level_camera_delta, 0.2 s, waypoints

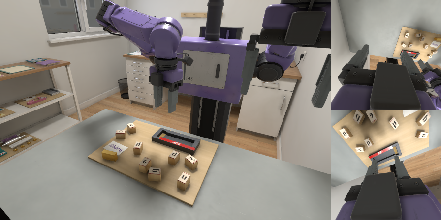R 1 257 527, -1 100 1, -73 -2 68, 48. L 189 108 279, 0 100 0, -88 0 47, 94. Camera 436, 0 46 89, 100 -1 0

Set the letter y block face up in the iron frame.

R541533458499508498500 L500500500
